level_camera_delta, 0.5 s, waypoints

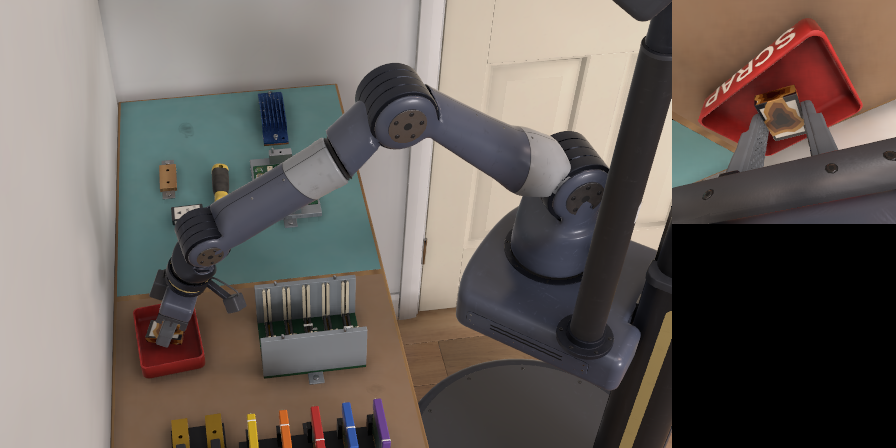R -269 1207 1025, -35 94 2, -11 -1 -99, 36. Base. Camera 1245, 0 69 72, 100 0 0

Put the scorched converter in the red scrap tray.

R500511500500500500465 B500500500
